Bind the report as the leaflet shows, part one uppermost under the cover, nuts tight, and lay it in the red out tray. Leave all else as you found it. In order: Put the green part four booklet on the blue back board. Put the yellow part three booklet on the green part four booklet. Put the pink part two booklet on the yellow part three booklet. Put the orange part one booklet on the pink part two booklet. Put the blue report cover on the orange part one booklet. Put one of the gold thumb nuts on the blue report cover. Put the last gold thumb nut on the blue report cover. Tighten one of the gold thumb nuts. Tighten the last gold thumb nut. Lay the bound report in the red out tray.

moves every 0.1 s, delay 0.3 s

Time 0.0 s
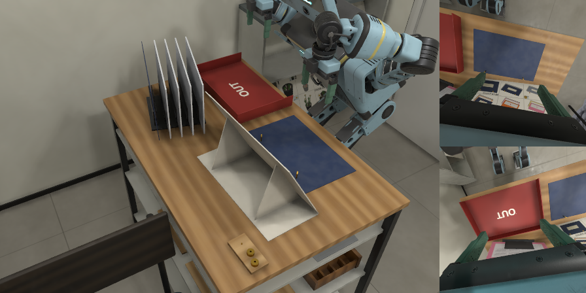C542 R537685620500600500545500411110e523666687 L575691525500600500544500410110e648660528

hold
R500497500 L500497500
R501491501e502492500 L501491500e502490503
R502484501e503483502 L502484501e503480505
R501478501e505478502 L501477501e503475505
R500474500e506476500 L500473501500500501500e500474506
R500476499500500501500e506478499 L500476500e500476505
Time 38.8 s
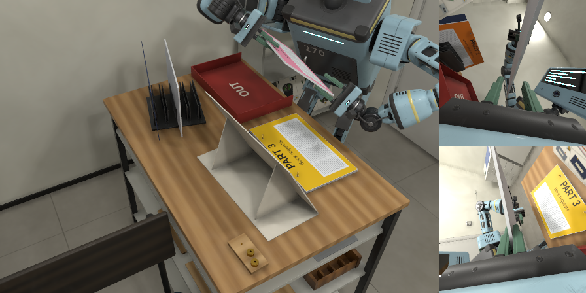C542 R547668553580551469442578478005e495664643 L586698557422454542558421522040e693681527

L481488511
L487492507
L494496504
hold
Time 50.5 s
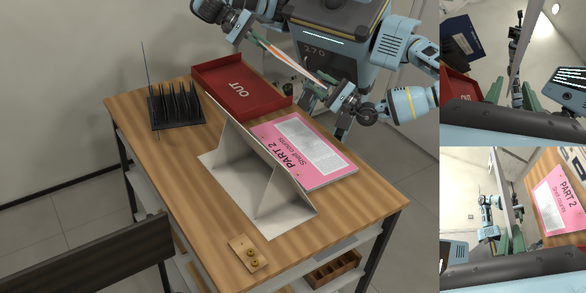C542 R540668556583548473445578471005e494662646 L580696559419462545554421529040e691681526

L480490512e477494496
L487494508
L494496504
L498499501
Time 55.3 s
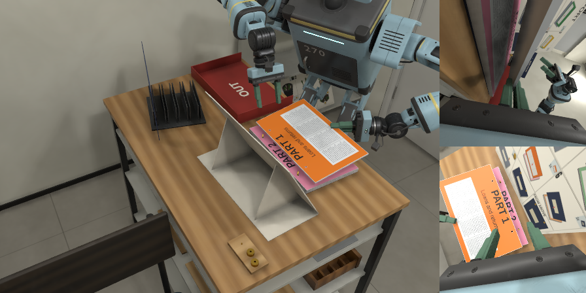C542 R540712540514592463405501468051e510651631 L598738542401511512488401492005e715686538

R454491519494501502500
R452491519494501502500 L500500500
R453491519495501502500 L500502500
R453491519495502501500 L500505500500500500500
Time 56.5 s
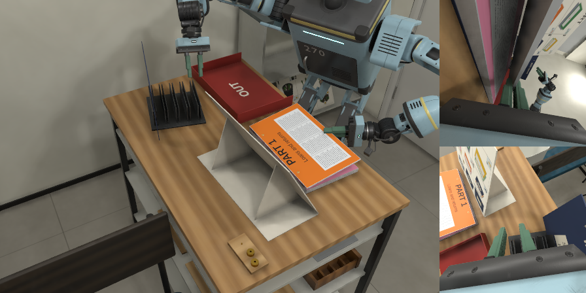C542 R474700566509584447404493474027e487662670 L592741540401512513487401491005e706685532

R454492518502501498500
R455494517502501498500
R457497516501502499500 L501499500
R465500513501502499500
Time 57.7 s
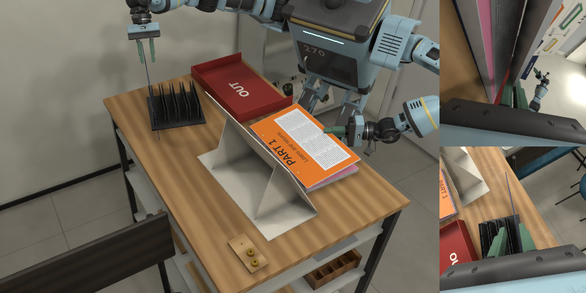C542 R437696580511586450403500478027e488667656 L592741540401512512487401491005e706685532

R497520499 L501501501500500500532
R499526500 L500500500
R500527500
R500522500
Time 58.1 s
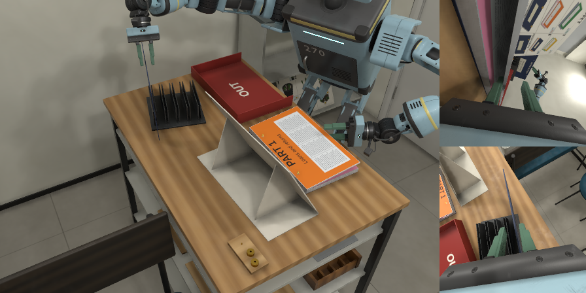C542 R436701580511586450403500478027e487669657 L593741540401511513488401491052e706685532

R500514500500500500473e498503503
R500507501e499499501 L501500500
L503500500
L506500500
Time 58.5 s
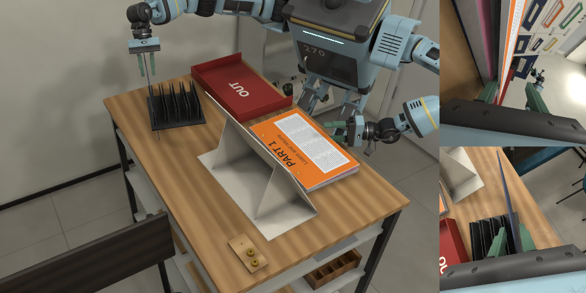C542 R436711580511586450403500478019e486673660 L592741540402511513487401491055e706685532

R499499500500500500500 L510499499
L520496497
L528493495
R500494500 L523488496499500500500
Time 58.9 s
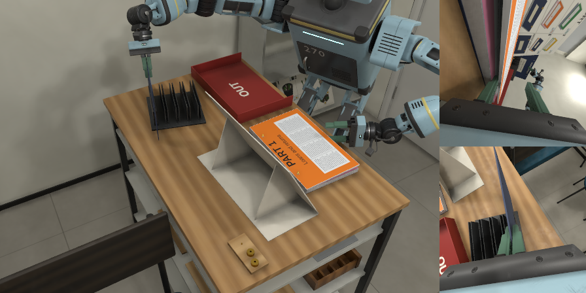C542 R436711580512586450403500478002e486673660 L595741540402511513488401491055e708685534

R500489500 L514483498e527507522
R500487500 L509480498499500500500e527515523
R501481500 L504477497497501500500e520515518
R502466500 L492470497493503500500e503498503
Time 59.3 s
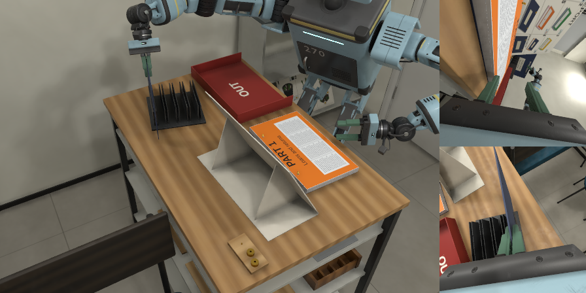C542 R436710580512586450403500478002e486673660 L604737539402511513488401492055e718685541

R505455500499500499500 L480464496489505500485e488476489
R512452499496500497500 L473463496486506499500
R520455498493500494500 L469464497485507500500
R528455498490501491500 L469465500486508501500
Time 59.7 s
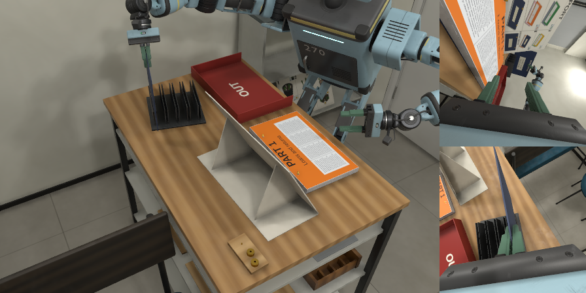C542 R437695580512586450403500478002e489666656 L601723538402513517488401503054e723685545

R533457497488501490500 L473469502488507503500
R535457496486500489500 L478474507491506508500
R536458496487500489500 L483479512494505513500
R536460495489499489500 L487483515496505515500
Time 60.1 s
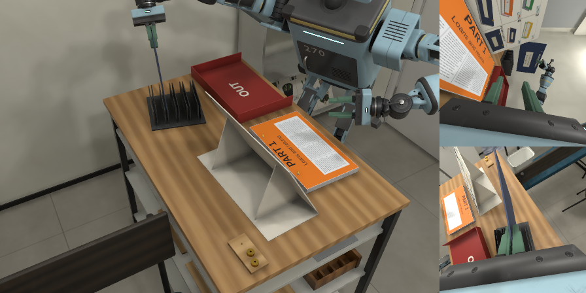C542 R446678579519578440403507479002e489661661 L590710537404516523489403523040e714674539

R538465494491497490500 L489485517497505516500
R542475491495494491500 L489485517497505517500
R545484488499492492500 L489485517497505517500
R547490485502491492500e504493490 L489485517497505516500
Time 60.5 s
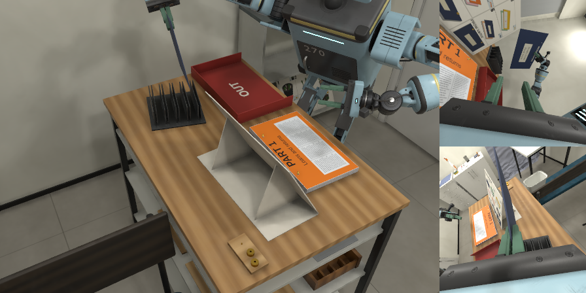C542 R462660577531562427405519475002e487659673 L582701543405500530510406531040e708676535

R549495484504491491500e504494486 L489485517497505516500
R550500484506492489500e504497485 L489485518498506517500
R549504484508494487500e503499484 L491487516498505515500
R549505483509495487500e503501482 L493490512498503511500
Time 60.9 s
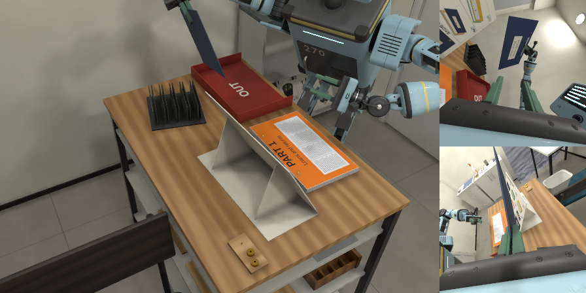C542 R482654571547556432412531465002e488657672 L578694550410478538535413534040e702682531

R550505484509495487500e504500482 L496494508499502507500
R550505483509495487500e505501480 L499497503500501504500
R550505483509495487500e505503477 L500499501
R550505483509494486500e507502477
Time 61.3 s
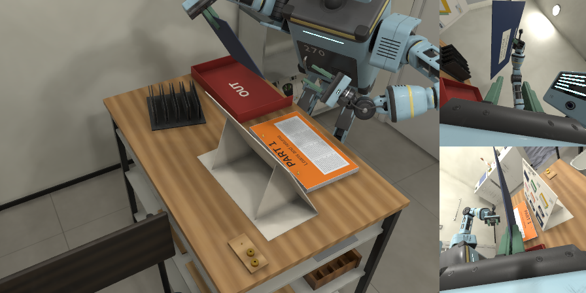C542 R505656564563554444423551462002e490657665 L574689556418462544554423534040e693686527

R544504485507495487500e506503479
R533503489506497491500
R521501494504498494500
R508500498
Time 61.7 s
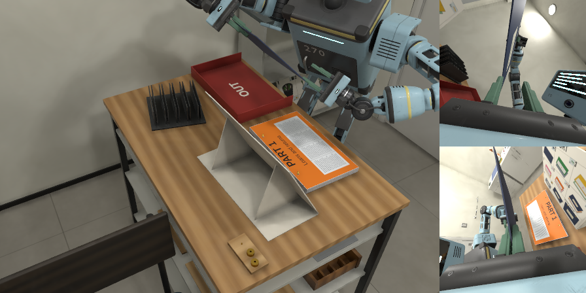C542 R527658557577546456438570465002e492657655 L574688556420460544556424533040e691686526

hold
R500499500
hold
L498499501
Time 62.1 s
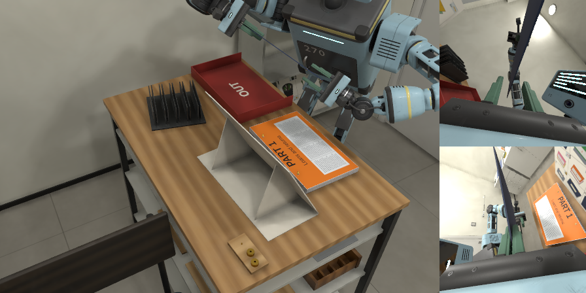C542 R534659554581542460444576467002e494658650 L574689556419460544556424533040e691686526

R500500500 L493497504
L487494507
R499500500500500499500 L480490511
L478489513
L482491510
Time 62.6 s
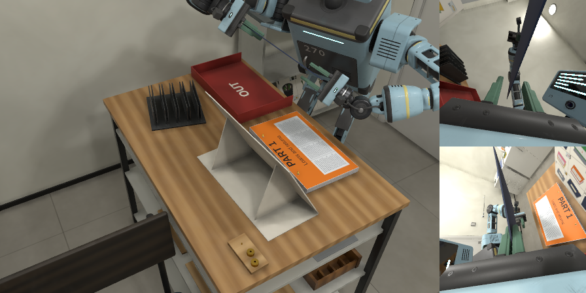C542 R534659554581543460444576467002e494658650 L572688557419460544556424533040e690686526

L489494506
L495497503
hold
hold
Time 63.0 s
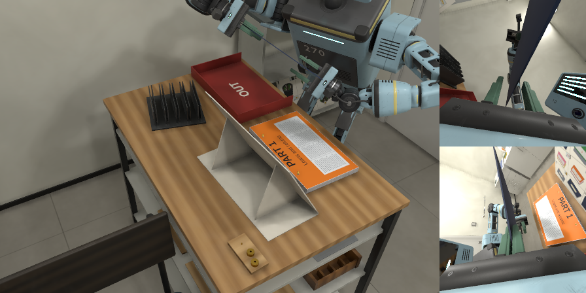C542 R534659554582542460445576467002e494658650 L563683562419460544556424533040e682685524

L500500500500500500460
hold
hold
hold
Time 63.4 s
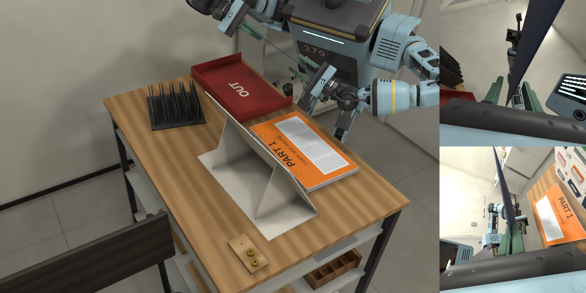C542 R534659554582542460444576467002e494658650 L563683562419460544556424533032e680685523

hold
hold
R501499501501500499534
hold
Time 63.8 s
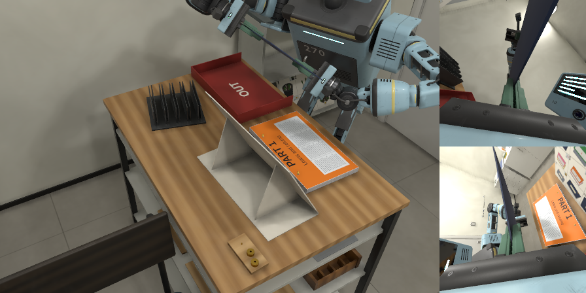C542 R534659554581542460444576466002e494658650 L563683563420460544556424533002e680685523

hold
hold
hold
hold
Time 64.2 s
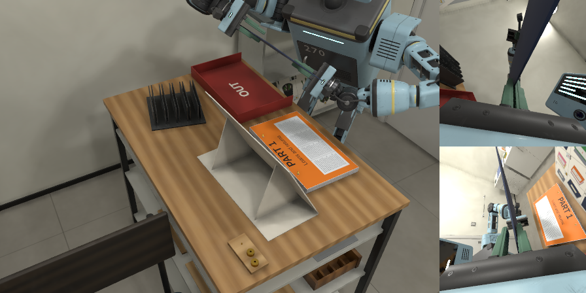C542 R534658554581542460444576466025e494658650 L563683562419461544555424533002e680685523

R497499501 L501500500
R491496504 L503501499
R483492508 L505502497500500500500
R477491511500500502500 L507505495500500499500
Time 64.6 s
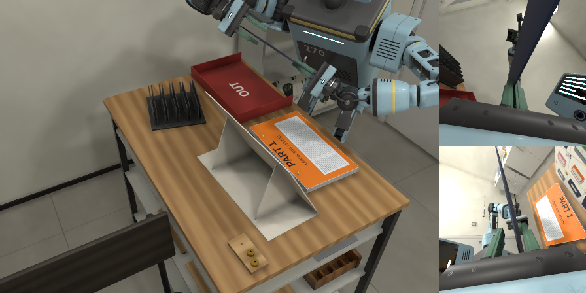C542 R534658554582542460445576467036e494658650 L563683562419461544555424533002e680685523

R477498510501500505500 L512511491502499497500
R489517503502500510500 L518520484505497493500
R502535495502500514500 L522528477506496489500
R509544491502500517500e502497498 L525533474508495487500
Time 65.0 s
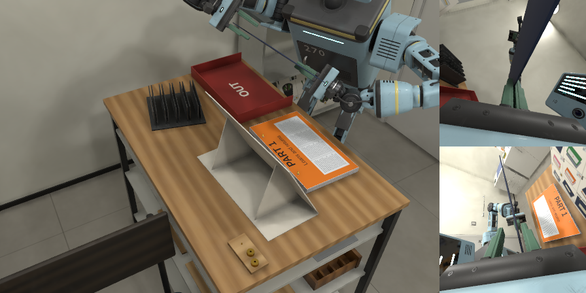C542 R525656559580545460442575467036e493658652 L566686560418463543553422533002e684685524

R511548490503500518500e504494496 L526535474509494486500
R511548489503500519500 L526536474508494486500
R513547487503500519500 L526536477508495486500
R517546484502499519500 L525537484510494486500
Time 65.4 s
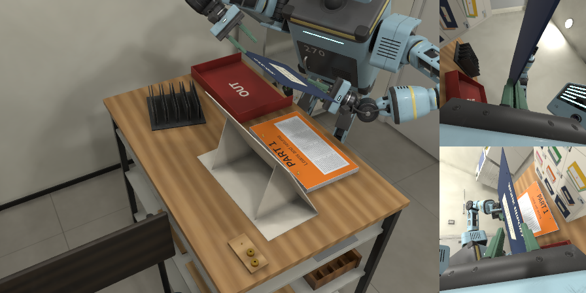C542 R527674555567564463426560470036e494657651 L577700549409475533534410526002e699686529

R522541481501499519540 L524536493510494487500
R526538479501499519540e522488474 L524537500511494487500
R528537478501498519540e528487469 L524538503511494487500
R528536477500498519540e531489468 L524537504511493488500
